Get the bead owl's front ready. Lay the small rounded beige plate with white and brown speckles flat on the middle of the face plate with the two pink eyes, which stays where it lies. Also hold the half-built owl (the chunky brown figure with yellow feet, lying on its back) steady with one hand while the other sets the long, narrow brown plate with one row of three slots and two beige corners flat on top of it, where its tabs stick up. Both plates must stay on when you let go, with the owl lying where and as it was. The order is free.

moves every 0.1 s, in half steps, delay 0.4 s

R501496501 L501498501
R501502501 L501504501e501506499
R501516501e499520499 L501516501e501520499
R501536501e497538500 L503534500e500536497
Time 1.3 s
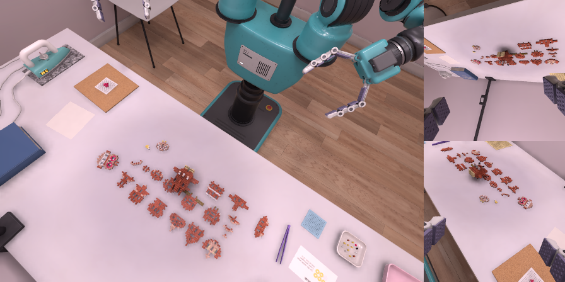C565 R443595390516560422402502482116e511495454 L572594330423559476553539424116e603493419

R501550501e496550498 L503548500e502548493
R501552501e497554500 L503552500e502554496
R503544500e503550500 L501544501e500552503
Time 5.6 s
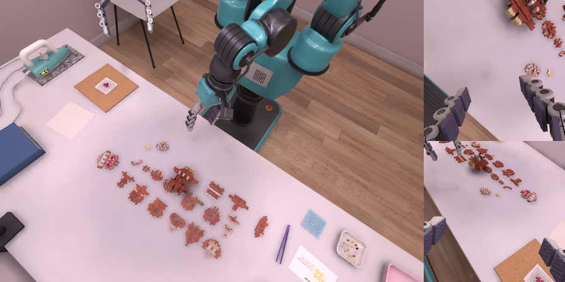C565 R442606390516560422402503482116e511506454 L497630325480597486411476462057e579510386

L445526496477538480500
L445526496477538480500
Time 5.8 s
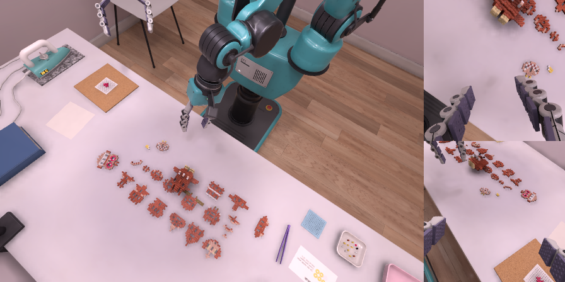C565 R442606390516560422402503482116e511506454 L492632325484597481406479474057e574512384

L445528496480538481500
L445528496480538481500
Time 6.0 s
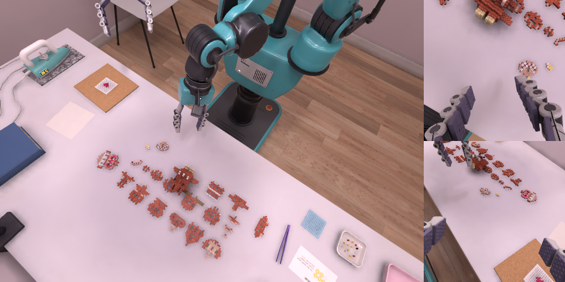C565 R442606390516560422402503482116e511506454 L487634325487596476402483486057e569515384

L444532494482532484500
L444534494484526488500
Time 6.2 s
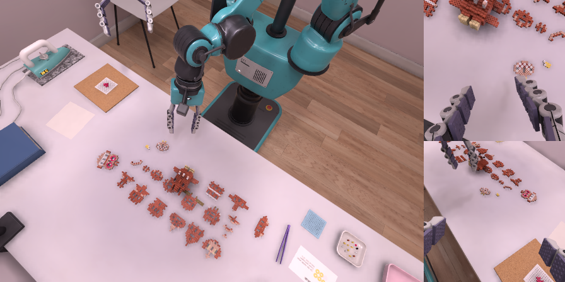C565 R442606390516560422402503482116e511506454 L484636324489596472401487495057e564517383

L446536497490516492500
L455532498
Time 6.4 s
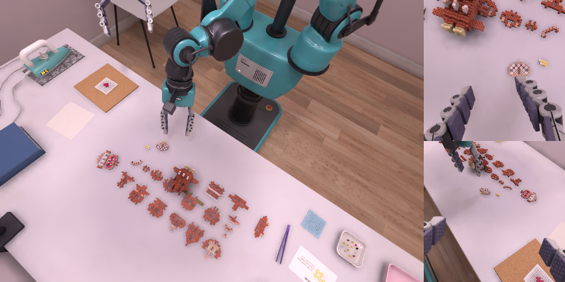C565 R442606390516560422402503482116e511506454 L479639324491594468400493507057e559521383

L472522499
L486508499
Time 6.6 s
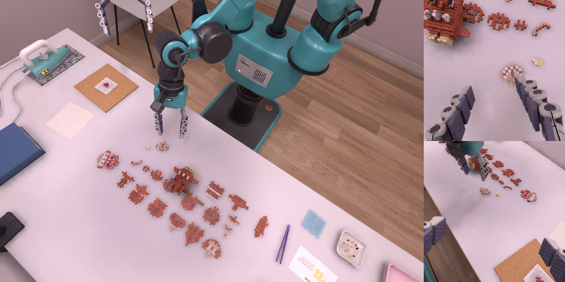C565 R442606390516560422402503482116e511506454 L474642323493593464401498515057e554524382

L497500500
hold
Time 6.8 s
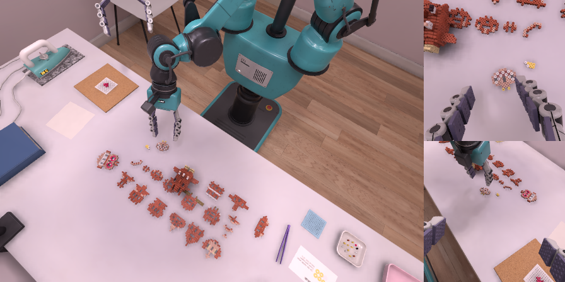C565 R442606390516560422402503482116e511506454 L469646323493592462402500519057e550528381

hold
hold
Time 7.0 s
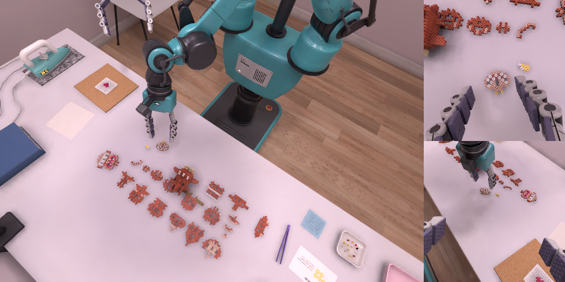C565 R442606390516560422402503482116e511506454 L468647323493592462402500519057e548529381

hold
hold
L506492500
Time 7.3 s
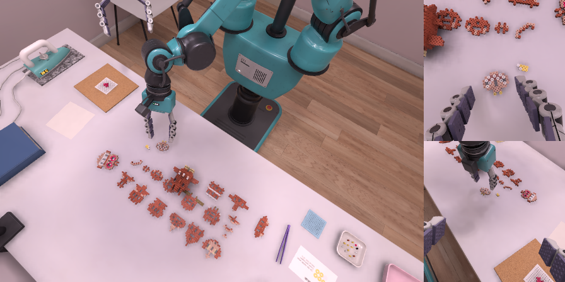C565 R442606390516560422402503482116e511506454 L468647323493592463402500519057e548530381

hold
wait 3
L499518493
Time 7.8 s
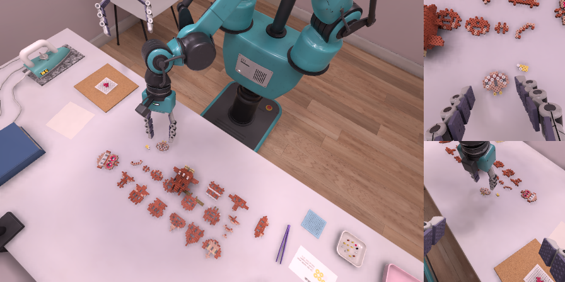C565 R442606390516560422402503482116e511506454 L468647323493592463402500519057e549529381

L496538487
L497550484
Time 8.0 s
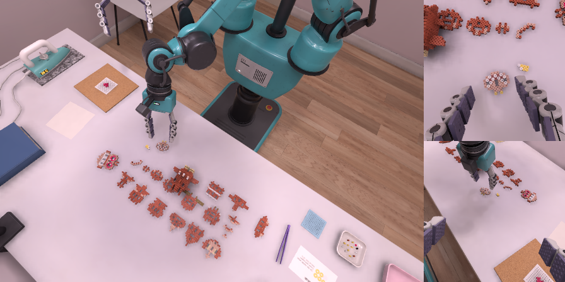C565 R442606390516560422402503482116e511506454 L468646323493592463402500519057e549529381

L498546489
L502534493
L503526497
